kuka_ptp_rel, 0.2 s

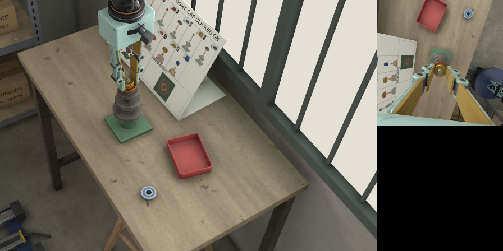R joints 18 41 90 0 48 -115, 833 -259 211, 0 1 -100, -99 -12 0, 35. Torso joints 161. Camera 309 -1225 1379, 39 49 -78, 84 -54 7

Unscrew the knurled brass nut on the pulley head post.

PTP_REL {A1 -0.18, A2 0.06, A3 -0.14, A4 -0.60, A5 0.23, A6 -17.24}
GRIP(0.7)
